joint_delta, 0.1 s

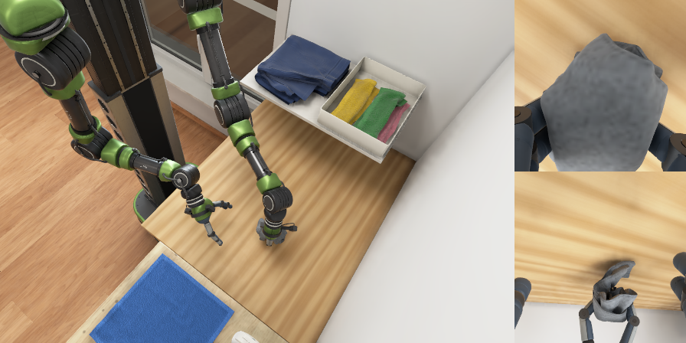R joints -25 -15 107 -40 -57 -76, 489 -81 114, 48 35 -81, -59 81 -1, 125, tips 0 -72 145, 12 71 147, -12 71 147. L joints -18 31 52 18 -62 137, 625 34 73, -12 18 -97, 56 -80 -22, 21, tips 0 20 146, 12 -19 147, -12 -17 147. Torso joints 748. Base. Camera 856 -361 1241, -33 40 -85, 72 70 5

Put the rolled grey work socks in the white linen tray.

R500500500500500500501t500500500i500500500m500500500 L502484564493452515498t500499500i500501499m500501500 B500500500
